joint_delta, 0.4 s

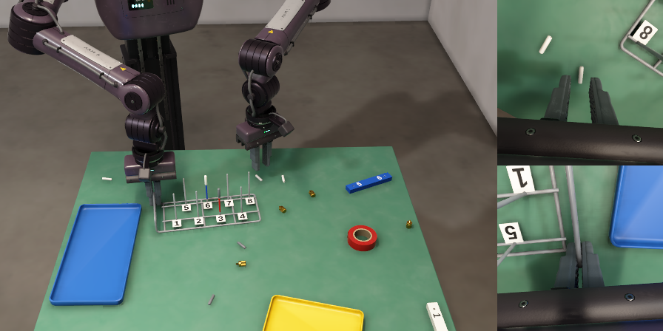R joints 90 17 -111 68 -71 8 -28, 562 -107 21, -1 0 -100, -17 -99 0, 4. L joints 89 29 -100 77 -80 1 -24, 549 158 54, 0 0 -100, 29 -96 0, 20. Torso joints 752. Base. Camera 1650 -211 944, -76 23 -61, 30 95 -1

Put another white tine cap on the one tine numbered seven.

R499499499498500500500496 L494500499500506497500500 B500500500
